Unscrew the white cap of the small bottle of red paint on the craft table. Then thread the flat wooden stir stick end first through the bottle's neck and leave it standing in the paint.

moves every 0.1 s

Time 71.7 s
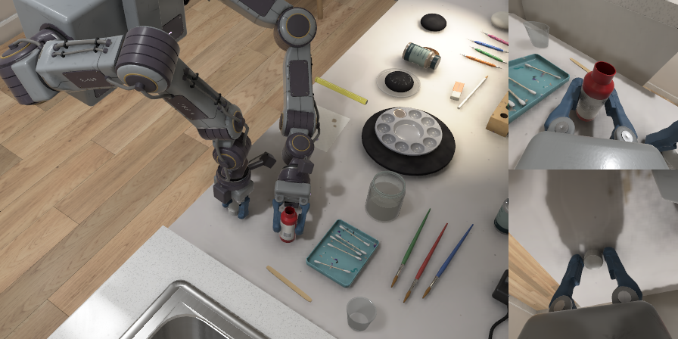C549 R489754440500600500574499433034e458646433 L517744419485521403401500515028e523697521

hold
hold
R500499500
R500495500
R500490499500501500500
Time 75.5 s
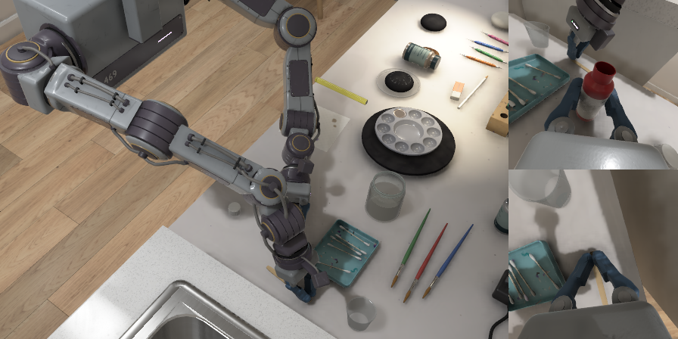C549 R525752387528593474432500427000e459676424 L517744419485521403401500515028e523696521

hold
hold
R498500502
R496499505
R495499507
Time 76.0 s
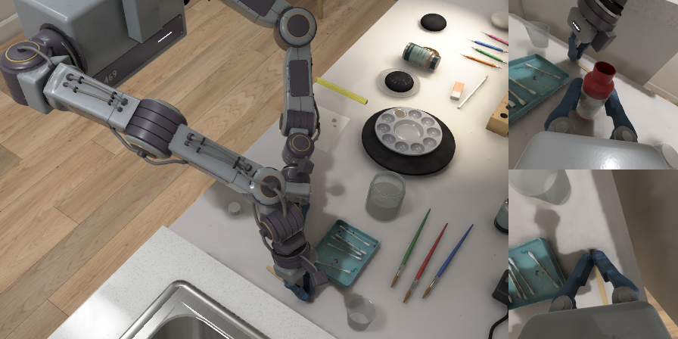C549 R524752388528593474432500427000e459674423 L517744419485521403401500515028e523696521

R495499507
hold
R498500503
hold
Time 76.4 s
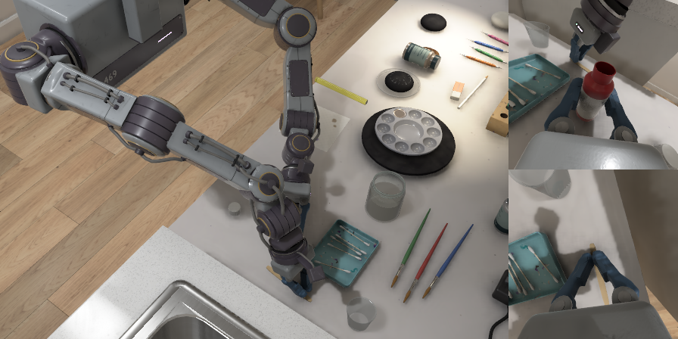C549 R523752390528593474432500427000e458671422 L517744419485521403401500515028e523696521

hold
R500500500
hold
R500501500
R499503501
R498504501501500501500
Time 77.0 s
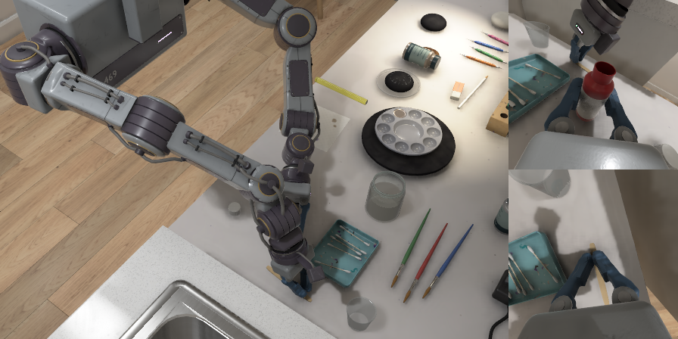C549 R523752390528593474432500427000e458672422 L517744419485521403401500515028e523696521

R499505501
R499506501
R500506501
R499505501
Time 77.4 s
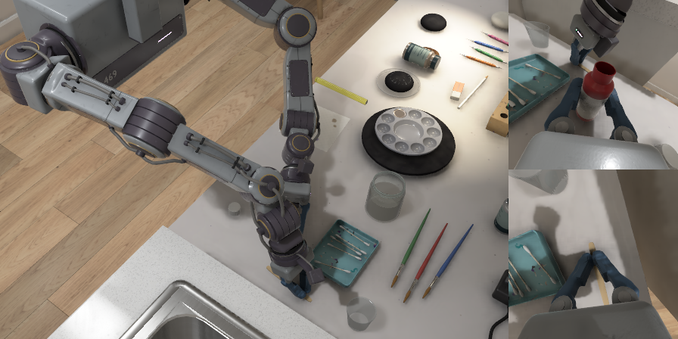C549 R523754390527593475432500427000e458673422 L517744419485521403401500515028e523696521

R498506502
R495505504
R492504506
R488504510
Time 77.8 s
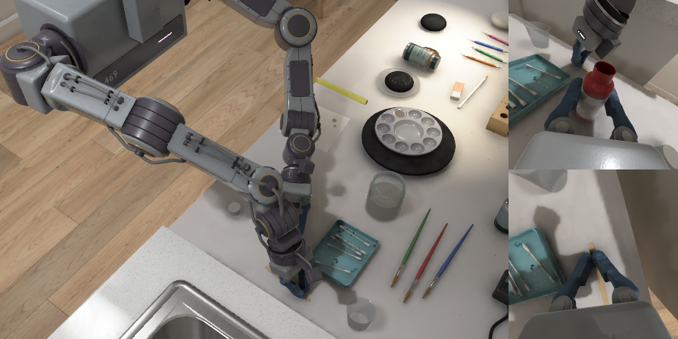C549 R522754391527593475432500427000e458672422 L517744419485521403401500515028e523697521

R484504513
R481505516
R478505519
R475505522
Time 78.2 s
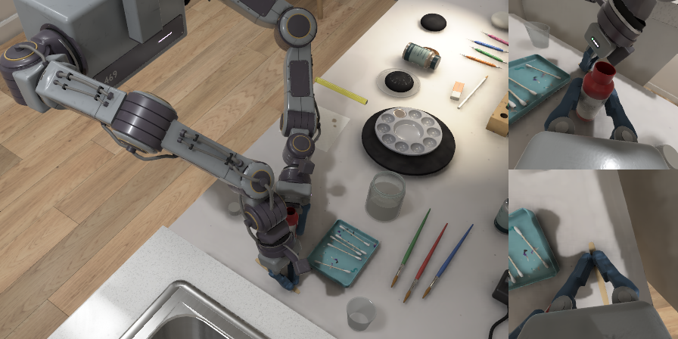C549 R517754395527593474432500427000e456666418 L517744419485521403401500515028e523697521

R472505524
R471505526
R470504526
R470504526
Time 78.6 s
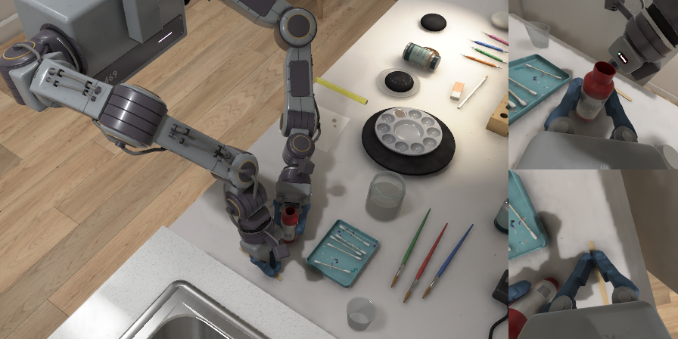C549 R508754403528593474432500427000e453659415 L517744419485521403401500515028e523697521

R470504526
R470504526
R469504525
R469504525
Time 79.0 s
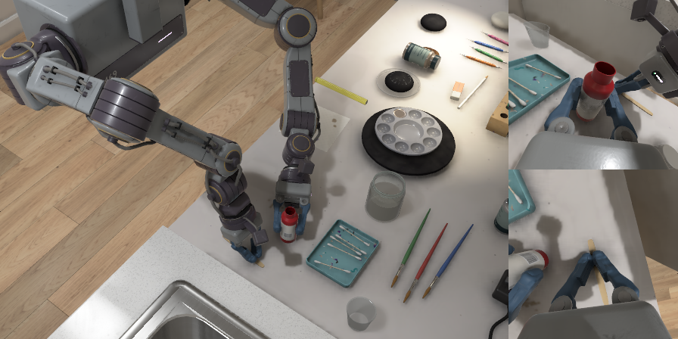C549 R498754411527593474432500427000e451655414 L517744419485521403401500515028e523697521

R470504526
R470504526
R470504525
R470504525
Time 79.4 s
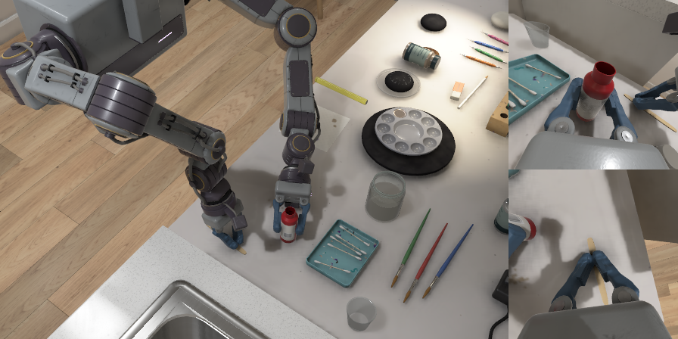C549 R489754419528593474432500427000e450652414 L517744419485521403401500515028e523697521

R470504525
R471504525
R472504524
R475504522
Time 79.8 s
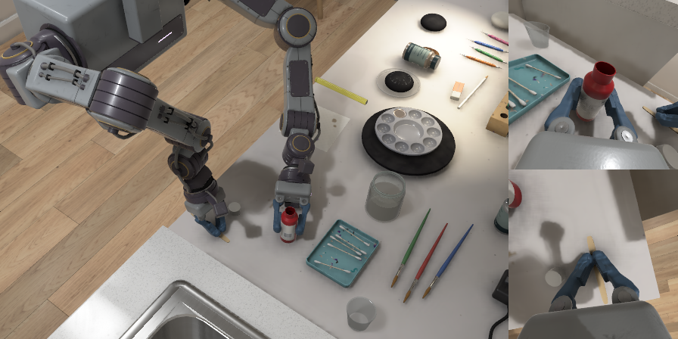C549 R480753426528593474432500427000e450651415 L517744419485521403401500515028e523697521

R478504519
R481503516
R484503514
R487503511
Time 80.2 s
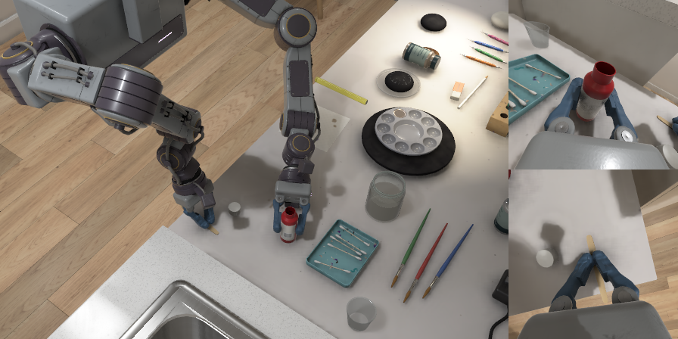C549 R475754431527593475432500427000e452651418 L517744419485521403401500515028e523697521

R491504508
R493504505
hold
hold
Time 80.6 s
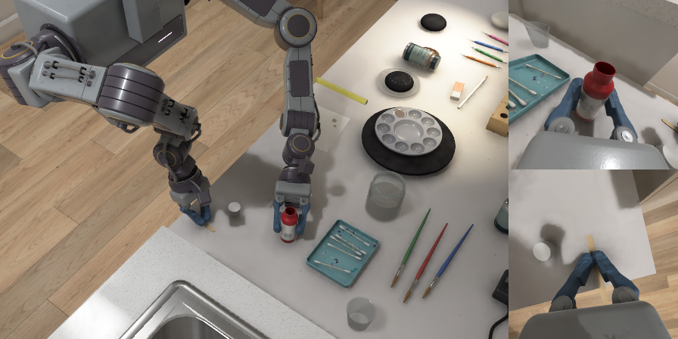C549 R473754432527593475432500427000e453651418 L517744419485521403401500515028e523697521

R498503502
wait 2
R496503504
R494503506
R493502506
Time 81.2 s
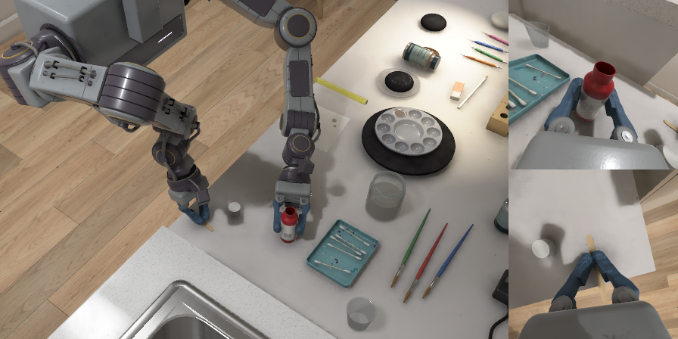C549 R472754433527593475432500427000e453651419 L517744419485521403401500515028e523697521

R494501505
R496498504
R497494503500500500524
R493493507
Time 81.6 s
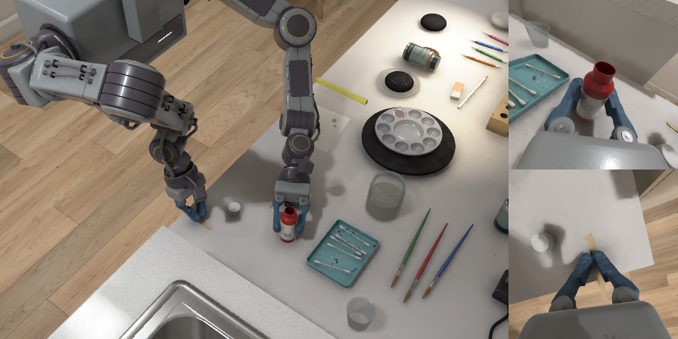C549 R471752435527593475432500427001e453651420 L517744419485521403401500515028e523697521

R487494511
R482496517
R478498520
R477500521
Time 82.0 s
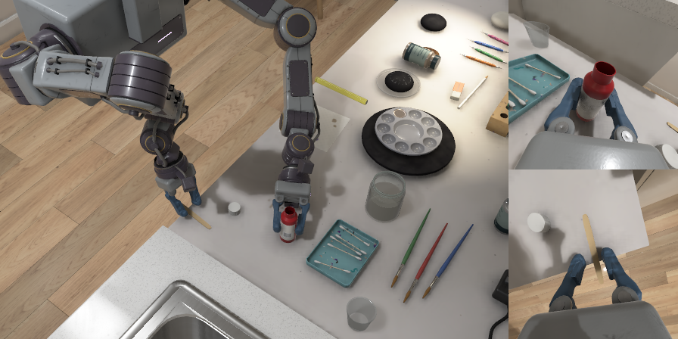C549 R465751440527593475432500427024e456650424 L517744419485521403401500515028e523697521

R477502521
R481506517500500500500e513515520
R486510512e510520511
R493512507e507522504
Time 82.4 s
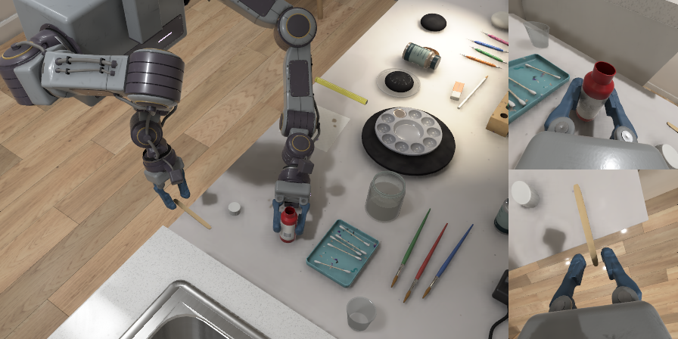C549 R459753446527593475432500427024e460654431 L517744419485521403401500515028e523697521

R497511503e503519497
R499508501
hold
hold
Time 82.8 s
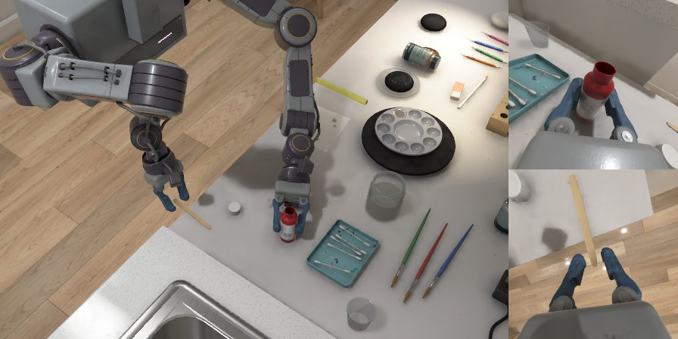C549 R458756446527593475432500427024e461659430 L517744419485521403401500515028e523697521

hold
R500500500500500500485
hold
hold
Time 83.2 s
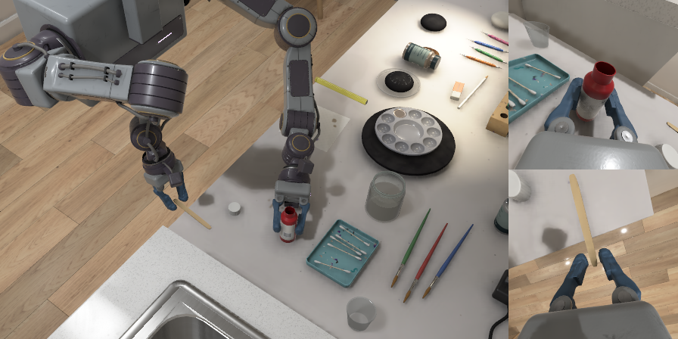C549 R458756446527593475432500427013e461659430 L517744419485521403401500515028e523697521

hold
hold
R500500500500500500497
hold
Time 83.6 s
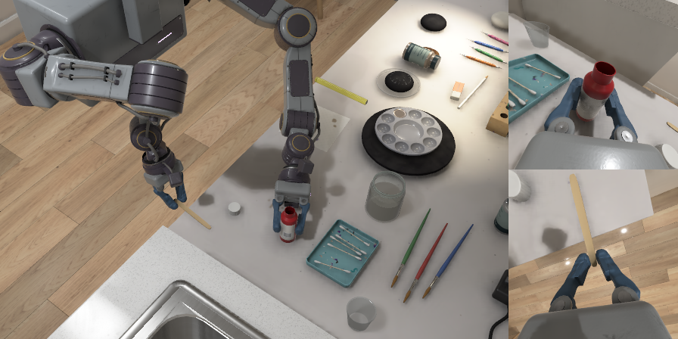C549 R458756446527593475432500427009e461659430 L517744419485521403401500515028e523697521

hold
hold
R501496499
R503491498
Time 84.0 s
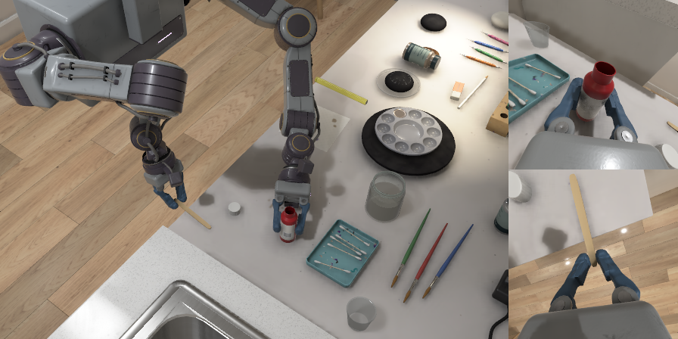C549 R458755446527593475432500427009e461659430 L517744419485521403401500515028e523697521

R507484494502502499500
R511478490504504498500
R516475485509508497500
R519475483513512496500
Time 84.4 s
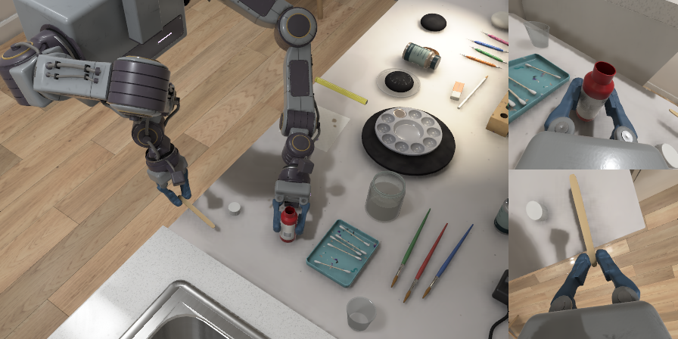C549 R462748442528594479428506431009e455651423 L517744419485521403401500515028e523697521

R522476482515514495500
R523476483517516494500
R522477486517516494500
R521477490518517493500
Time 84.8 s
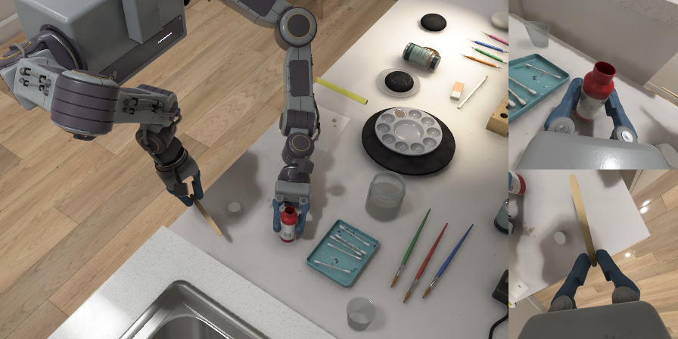C549 R469740437531595491417522448009e439644407 L517744419485521403401500515028e523697521

R521478493517516494500
R520478495518516494500
R520478496518516494500
R520477497518517494500
